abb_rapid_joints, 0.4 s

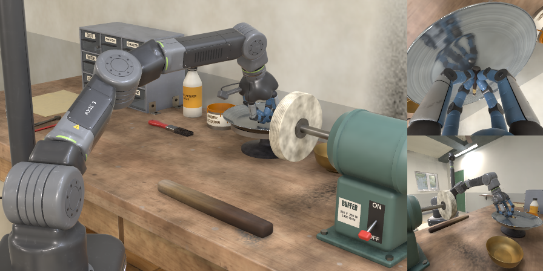R joints -77 60 -67 50 -113 -69 154, 470 593 107, 23 42 -88, 51 72 47, 9, tips 0 -12 145, 13 3 144, 3 12 145, -10 -4 145. Camera 322 -1141 632, -1 95 -32, 100 1 0
MoveAbsJ [-76.6,59.9,-66.7,50.2,-112.7,-69.0,153.9], vmax, fine, tool0;
g_MoveTo 8.5;
Set_thumb [0.0,-12.2,145.3];
Set_index [13.2,3.4,144.0];
Set_middle [2.9,12.4,144.9];
Set_ring [-9.6,-3.8,144.8];

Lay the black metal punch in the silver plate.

MoveAbsJ [-77.0,60.0,-66.6,50.9,-112.6,-68.4,153.5], vmax, fine, tool0;
g_MoveTo 12.9;
Set_thumb [0.0,-15.0,145.7];
Set_index [15.9,3.3,144.4];
Set_middle [3.1,14.9,145.3];
Set_ring [-12.5,-4.1,145.2];
